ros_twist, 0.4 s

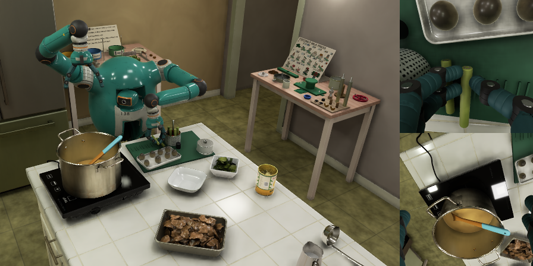R 442 -309 423, 11 -3 -99, 18 98 0, 126, tips 0 -75 146, 12 74 147, -12 74 147. L 423 36 50, 2 13 -99, 1 -99 -13, 6, tips 0 12 144, 12 -12 146, -12 -12 146. Base. Camera 2062 -615 1115, -76 42 -50, 45 89 6

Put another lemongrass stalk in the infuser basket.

right_twist: {linear: {x: 0.000, y: 0.000, z: 0.000}, angular: {x: 0.00, y: 0.00, z: 0.00}}
right_gripper: {position: 0.126}
right_thumb: {thumb_x: 0.000, thumb_y: 0.000, thumb_z: 0.000}
right_index: {index_x: 0.000, index_y: 0.000, index_z: 0.000}
right_middle: {middle_x: 0.000, middle_y: 0.000, middle_z: 0.000}
left_twist: {linear: {x: -0.009, y: 0.023, z: 0.134}, angular: {x: -0.33, y: -0.43, z: -0.34}}
left_gripper: {position: 0.000}
left_thumb: {thumb_x: 0.000, thumb_y: 0.000, thumb_z: 0.000}
left_index: {index_x: 0.000, index_y: 0.000, index_z: 0.000}
left_middle: {middle_x: 0.000, middle_y: 0.000, middle_z: 0.000}
cmd_vel: {linear: {x: 0.000, y: 0.000}, angular: {z: 0.000}}
